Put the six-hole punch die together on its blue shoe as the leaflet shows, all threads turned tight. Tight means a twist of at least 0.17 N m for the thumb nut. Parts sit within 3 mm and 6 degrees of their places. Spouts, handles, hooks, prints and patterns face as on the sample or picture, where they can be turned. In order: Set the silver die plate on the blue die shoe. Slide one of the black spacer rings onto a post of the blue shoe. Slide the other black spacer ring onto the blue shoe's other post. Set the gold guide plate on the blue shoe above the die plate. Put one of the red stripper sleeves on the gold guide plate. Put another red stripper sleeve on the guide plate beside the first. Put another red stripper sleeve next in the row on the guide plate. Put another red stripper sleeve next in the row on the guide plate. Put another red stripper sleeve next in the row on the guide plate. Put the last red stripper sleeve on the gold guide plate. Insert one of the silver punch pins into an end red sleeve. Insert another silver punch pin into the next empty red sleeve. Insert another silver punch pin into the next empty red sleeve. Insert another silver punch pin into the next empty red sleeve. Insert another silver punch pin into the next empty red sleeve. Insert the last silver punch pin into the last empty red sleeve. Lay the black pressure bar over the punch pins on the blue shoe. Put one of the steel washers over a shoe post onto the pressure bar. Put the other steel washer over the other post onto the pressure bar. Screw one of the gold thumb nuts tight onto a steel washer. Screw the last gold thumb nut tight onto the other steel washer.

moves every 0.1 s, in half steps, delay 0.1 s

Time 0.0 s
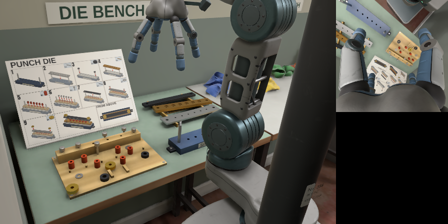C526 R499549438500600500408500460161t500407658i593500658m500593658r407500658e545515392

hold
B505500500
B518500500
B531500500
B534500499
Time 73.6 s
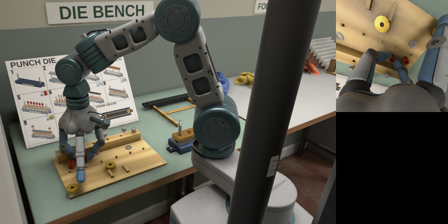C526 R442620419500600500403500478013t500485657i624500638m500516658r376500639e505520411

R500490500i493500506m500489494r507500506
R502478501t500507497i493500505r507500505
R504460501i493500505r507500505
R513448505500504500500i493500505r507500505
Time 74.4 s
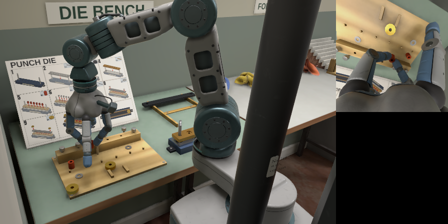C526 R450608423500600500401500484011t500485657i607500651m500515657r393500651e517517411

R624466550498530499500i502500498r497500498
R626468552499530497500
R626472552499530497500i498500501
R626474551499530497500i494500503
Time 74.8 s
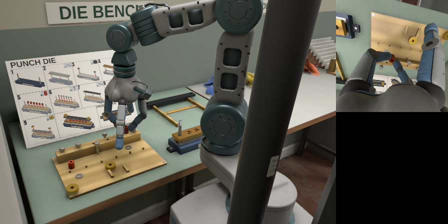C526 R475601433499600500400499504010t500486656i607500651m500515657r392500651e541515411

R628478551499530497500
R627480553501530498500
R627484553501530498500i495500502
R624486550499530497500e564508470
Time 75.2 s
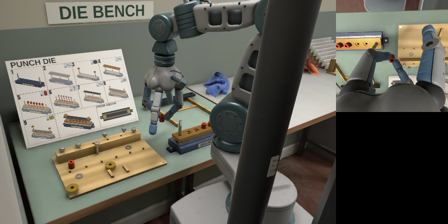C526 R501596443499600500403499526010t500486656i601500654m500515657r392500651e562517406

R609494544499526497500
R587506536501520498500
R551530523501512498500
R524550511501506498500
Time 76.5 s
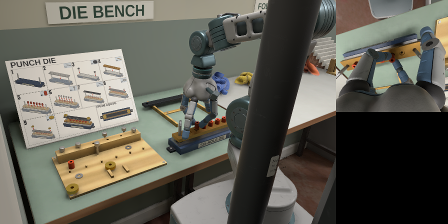C526 R527608454500600500411500545010t500486656i597500656m500515657r391500651e570517402

R500512500
R500510500
R500508500e505496510
R500506500e509496512
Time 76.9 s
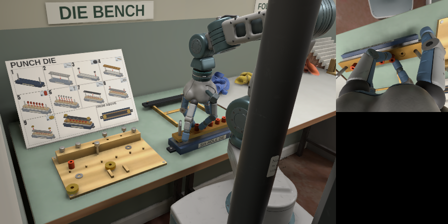C526 R527610454500600500411500545010t500486656i597500656m500515657r391500651e569517403

hold
hold
hold
hold
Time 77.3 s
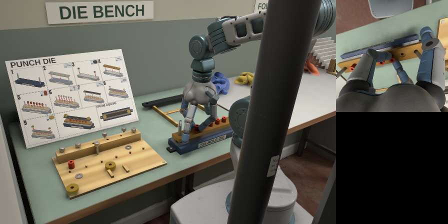C526 R527611454500600500411500545010t500486656i597500656m500515657r391500651e570516404

R500500500500496500500t500505498m500492496
R500500500500490500500t500502500m500497499e505498508
R500500500500488500500t500499500m500501500e509498512
R500500500500488500500t500497500m500503500
R500492500t500497499m500503499
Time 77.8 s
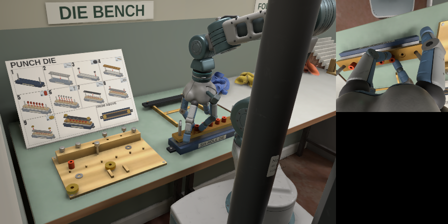C526 R527611454500600500409500541012t500485657i597500656m500516657r391500651e571516405

R500480500m500502500
R500452500t500498500i509500496m500502500r495500496
R498430499t500498501i517500490m500502501r490500492
R491434495500498500500t500498501i518500489r490500492
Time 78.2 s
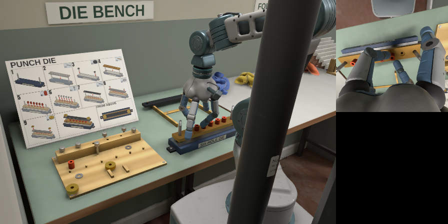C526 R527606454500600500407500538018t500482656i599500655m500518657r390500650e573516404

R478452490i514500490r491500492
R448474479498496499500i511500492m500501500r493500494
R419490464498496499500i508500494
R396504453500494500500m500501500
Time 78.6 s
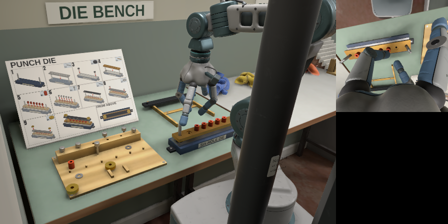C526 R522595452500600500407500536021t500480657i619500643m500520657r379500641e574517403

R385510447500494500500i502500498r499500499
R380514445499494502500i501500499
R380518445499494502500
R380520445499494502500
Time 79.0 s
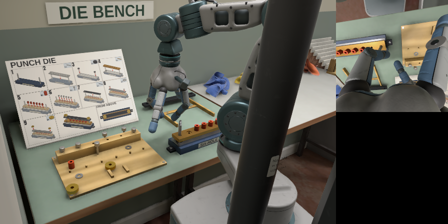C526 R499597441501600500405501533022t500480657i623500639m500521657r376500638e561516409

R380522445499492502500
R380524445499492502500
R381526446499494502500
R381528446499494502500
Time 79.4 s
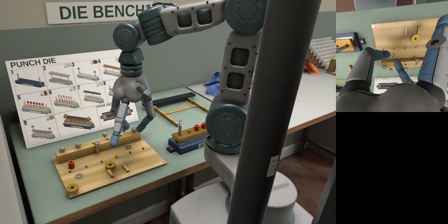C526 R474601430501600500404501528022t500480657i624500639m500521657r376500638e540515412

R381530448501494503500
R383532448501494503500
R390536451501494503500
R414538462499496502500
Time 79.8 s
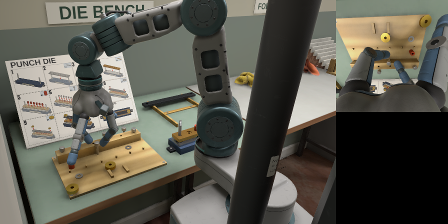C526 R449608418501600500403501524022t500480657i624500639m500521657r376500638e516517410

R439538474499496502500
R470540489
R490542498
R499530502
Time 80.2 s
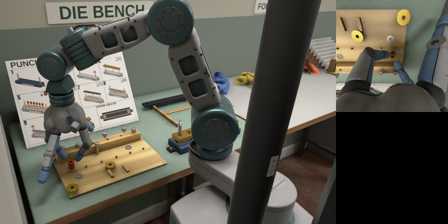C526 R435616412501600500402501521022t500480657i624500639m500521657r376500638e501522407

R501516503
hold
hold
hold
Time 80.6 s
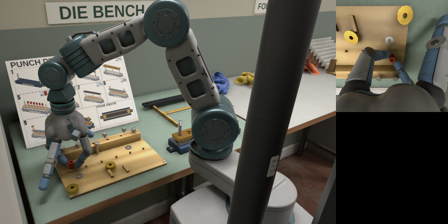C526 R435620412500600500402500521022t500480657i624500639m500521657r376500638e499522408

Rt500504500m500496500
hold
R500500500t500505500m500495500
Rt500505500m500495500
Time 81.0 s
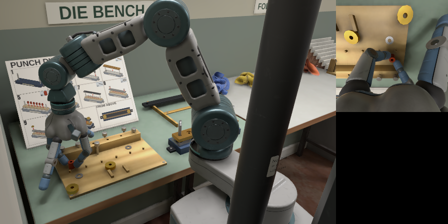C526 R435620412500600500402500521016t500483657i624500639m500518657r376500638e500522408

Rt500505500m500495500
Rt500502499m500496498
Rt500504497i498500502m500491495r503500502
Rt500507495i494500506m500487492r507500506
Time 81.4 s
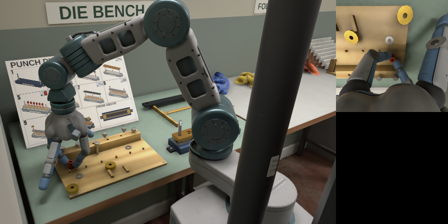C526 R435620412500600500402500521012t500485658i624500639m500516658r376500638e500522408

R500496500i493500506m500489494
R500486500t500508496i492500506m500488494r507500505
R504472501i493500506r507500505
R513458505i493500505r507500505
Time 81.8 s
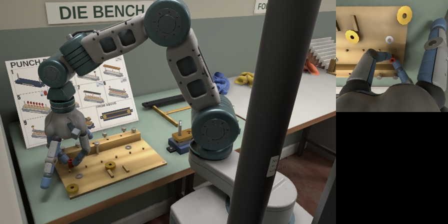C526 R435618412500600500402500521011t500486657i615500646m500515657r384500645e500522408

R535452515500504500500i493500505r507500505
R567454531500506500500r507500505
R595458543500508500500i496500503r507500504
R612460550501510498500r507500504
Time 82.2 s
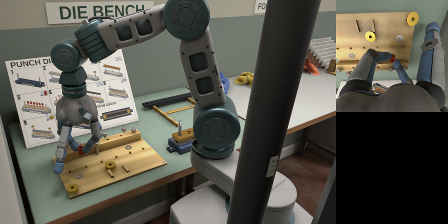C526 R445609416499600500403499524011t500486657i608500651m500515657r393500651e510518409

R619464552499510497500
R622468556499510497500i502500499r506500503
R624470556499512497500
R625472554501512498500
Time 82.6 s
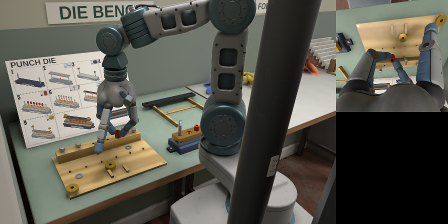C526 R470602428500600500405500531011t500486657i607500651m500515657r400500655e534515411

R625474554501510498500
R625476554499510497500
R624480556499512497500e594508483
R624484556501512498500
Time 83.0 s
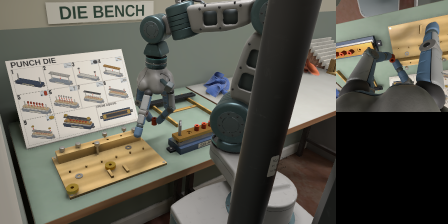C526 R496596439500600500408500538011t500486657i608500651m500515657r402500655e557516409

R616488551501510498500
R596496541499508497500
R566516530499506497500
R536540518
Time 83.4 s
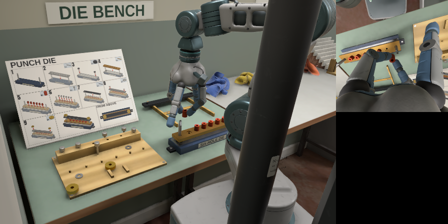C526 R518595448500600499411500545010t500486657i608500651m500515657r402500655e572517403

R512556507
R502558501
R500546500
R500526500
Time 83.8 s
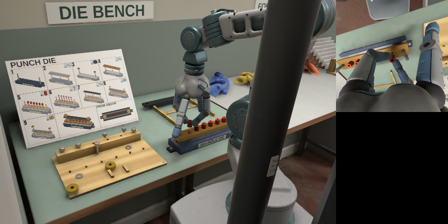C526 R521606450501600499411501545010t500486657i608500651m500515657r402500655e571517404

R500510500
hold
hold
hold
R500506500
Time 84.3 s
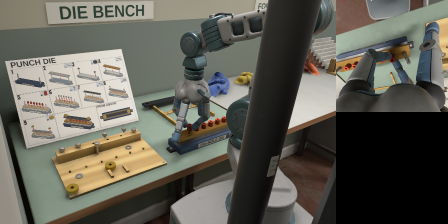C526 R521608450501600499411501545010t500486657i608500651m500515657r402500655e570516405

R500510500
R500512500e502496511
R500512500e506496513
R500508500e505498510
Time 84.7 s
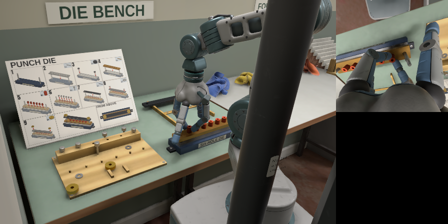C526 R521610450501600499411501545010t500486657i608500651m500515657r402500655e570516406

R500504500e504498506
R500502500
hold
hold
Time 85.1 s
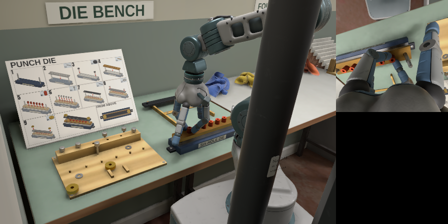C526 R521611450501600499411501545010t500486657i608500651m500515657r402500655e571516408

R500500500500506500500t500505498m500491496r501500500
R500500500500510500500t500502499m500497498
R500502500500512500500t500499500m500501500r499500500e504498506
R500500500500512500500t500497500m500503500r499500500
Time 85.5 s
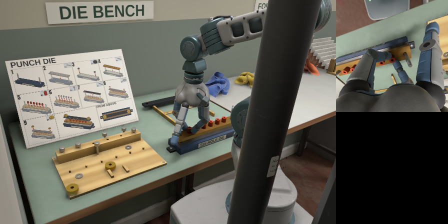C526 R521611450500600499413501549012t500485657i608500651m500516657r403500656e571516408

R500492500t500496500m500504500
R498478499
R491452501500502500500t500498500i505500496r492500495
R478432503t500498500i510500492r485500491
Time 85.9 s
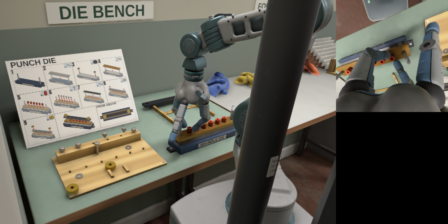C526 R521608450500600499415501553020t500481657i609500651m500519657r401500655e572516408

R448436502500506500500i510500492m500501500r483500489
R420452503500508500500i509500492r484500489
R390480504500512500500i507500494
R372504506500514500500r493500494
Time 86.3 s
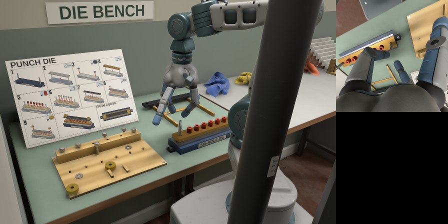C526 R508596450500600500418500557022t500480657i620500642m500520657r382500643e568516409

R368528507500514500500
R375544505502512501500i501500499r497500498
R401552504501510503500
R428556504501508503500
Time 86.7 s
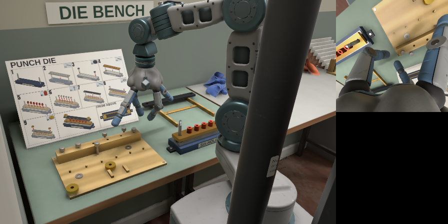C526 R482602452501600500424501565022t500479657i624500638m500520657r377500639e544515418

R463554501
R487550500
R500534500
R502518501
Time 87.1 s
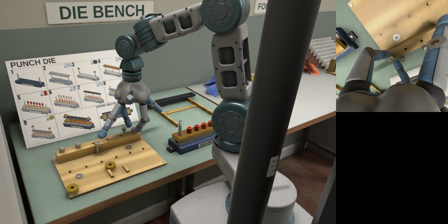C526 R475613452501600500426501567022t500479657i624500638m500520657r376500639e533517422

hold
R502502501
hold
hold
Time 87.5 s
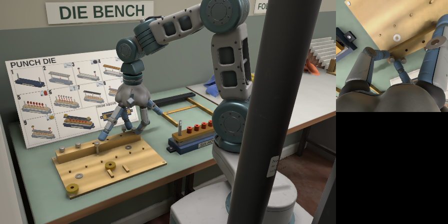C526 R475614452500600500426500567022t500479657i624500638m500520657r376500638e532517422

hold
Rt500504500m500496500
hold
Rt500504500m500496500
Rt500504500m500496500
Rt500504500m500496500
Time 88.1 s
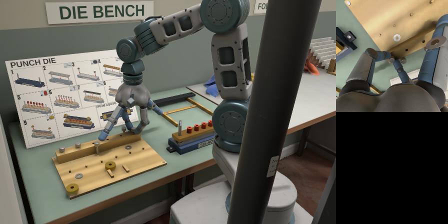C526 R475614452500600500426500567015t500483657i624500638m500517657r376500638e532517422

Rt500500499m500499499
Rt500503498i499500501m500494497r501500501
Rt500506497i495500504m500489494r505500504
R500494500t500507497i493500506m500488494r507500506
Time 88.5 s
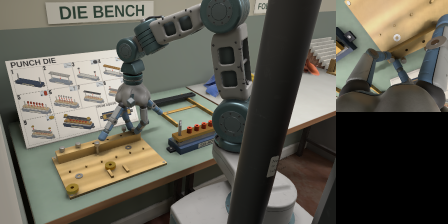C526 R475614452500600500426500567013t500485657i624500638m500516657r376500638e533517422

R500484500i493500506r507500506
R500464500i493500505r507500505
R500438500t500507497i493500505r507500505
R510430502i493500505r507500505
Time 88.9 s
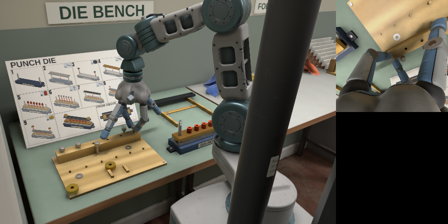C526 R475611452500600500426500567011t500485657i616500645m500515657r384500645e534517422

R528442506500498500500i493500505r507500505
R557460514500494500500i493500505r507500505
R592470523500492500500e578494490
R617476528499488497500i499500501r501500501
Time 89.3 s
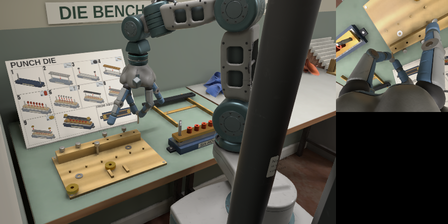C526 R481599453499600500424499565010t500486657i607500651m500515657r393500651e542515419

R633480532499488497500i503500498r497500498
R633486532500488500500
R636488531500488500500
R636492531501486498500
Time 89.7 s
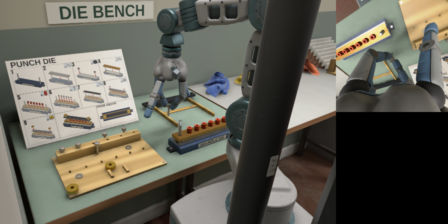C526 R503595459500600500420500560010t500486657i607500652m500515657r393500652e561515414

R633496532499486497500
R633502532499488497500
R629506532501488498500
R607512527501490498500
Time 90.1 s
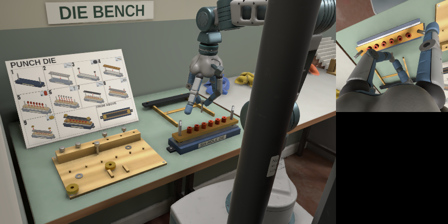C526 R535594466499600500414500551010t500486657i608500651m500515657r392500651e574515407

R577520517501494498500
R543520511501496498500
R517516506
hold
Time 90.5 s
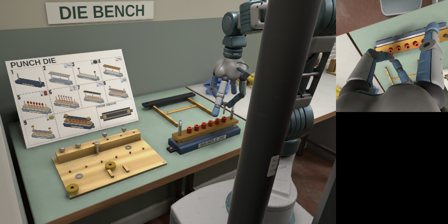C526 R552597470500600500411500546010t500486657i608500651m500515657r392500651e578515405

R498504499
hold
hold
hold
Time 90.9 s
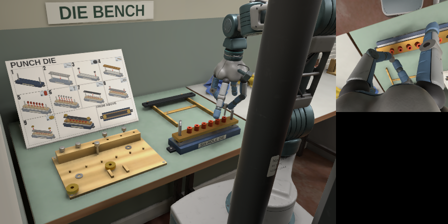C526 R553598470500600500411500545010t500486657i608500651m500515657r392500651e578515405

R500504500
R500508500
R500512500
R500512500
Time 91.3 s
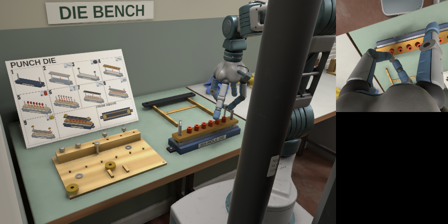C526 R553599470500600500411500545010t500486657i608500651m500515657r392500651e578515405

R500518500
R500524500
R500530500
R500532500
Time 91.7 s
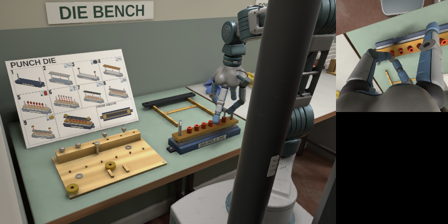C526 R553604470500600500411500545010t500486657i608500651m500515657r392500651e578515407

R500526500
R500516500
R500508500
hold
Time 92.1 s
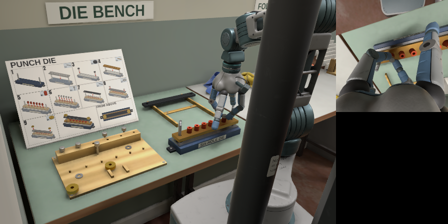C526 R553608470500600500411500545010t500486657i608500651m500515657r392500651e577515409

hold
R500500500500496500500t500505498m500493497
R500502500500490500500t500501499m500498499
R500502500500488500500t500499500m500501500
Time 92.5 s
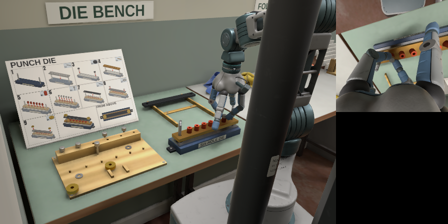C526 R553608470500600500410500544011t500485657i608500651m500515657r392500651e577515409

R500500500500488500500t500497500m500503500
R500492500t500497500
R500482500
R492470499i505500496m500501500r495500496
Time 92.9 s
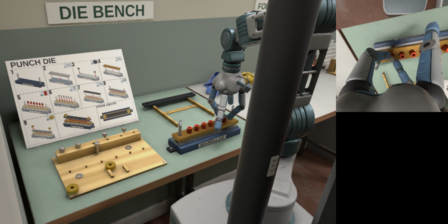C526 R553607470500600500407500538017t500482657i608500651m500518657r392500651e577515408

R481464495t500499500i510500492m500501500r490500492
R448468490i510500492m500502500r490500492
R414478484i510500492r490500492
R387488478t500499500i507500494r493500494e472500524
